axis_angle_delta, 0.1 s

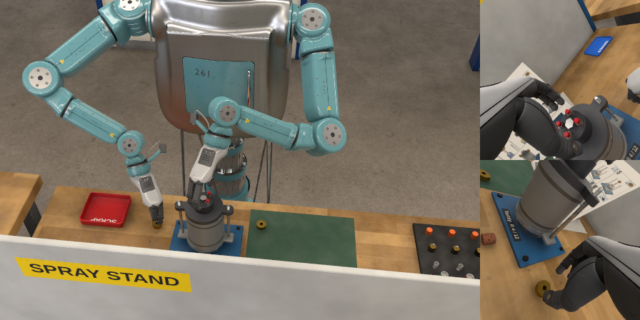R 386 -148 56, 0 0 -100, 86 51 0, 21, tips 15 22 124, 15 72 125, 6 44 74. L 430 3 220, 1 -1 -100, -96 27 -1, 67, tips 15 -6 124, 24 -87 125, 6 -87 125. Base. Camera 1252 190 1190, -70 -8 -71, -12 99 1

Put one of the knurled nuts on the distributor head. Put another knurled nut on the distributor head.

right position: 0.0 0.0 0.0; gripper: 2.1; thumb: 0.0 0.0 0.0; index: 0.0 0.1 0.0; middle: 0.0 0.0 0.0
left position: 0.0 0.0 1.6; rotation: 0.57 0.82 -0.03 0.2; gripper: 6.6; thumb: 0.0 0.0 0.0; index: 0.0 0.0 0.0; middle: 0.0 0.0 0.0
